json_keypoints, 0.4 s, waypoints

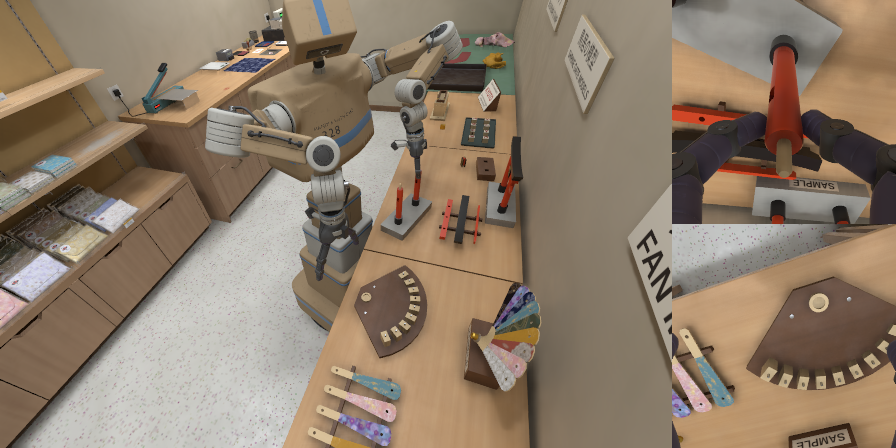R 399 -391 250, 0 0 -100, 0 100 0, 126, tips 0 -74 146, 0 74 147. L 335 133 185, 13 7 -99, -52 85 -1, 18, tips 0 18 145, 0 -17 146. Base. Camera 788 -749 885, -52 49 -70, 75 66 -10
{"right": {"points": [399.4, -391.5, 370.1, 399.1, -464.4, 250.0, 399.2, -318.3, 250.2], "thumb": [0.0, -74.4, 146.1], "index": [0.0, 73.6, 146.7]}, "left": {"points": [319.6, 124.4, 304.0, 325.0, 149.3, 185.2, 344.9, 116.9, 185.4], "thumb": [0.0, 17.7, 145.1], "index": [0.0, -17.0, 146.0]}, "base": [0.0, 0.0, 0.000]}

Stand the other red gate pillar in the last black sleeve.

{"right": {"points": [399.4, -391.3, 370.0, 399.3, -464.3, 250.0, 399.3, -318.2, 250.1]}, "left": {"points": [319.8, 124.5, 303.5, 320.6, 156.8, 184.6, 349.5, 109.6, 184.9], "thumb": [0.0, 25.3, 146.0], "index": [0.0, -26.1, 145.9]}}
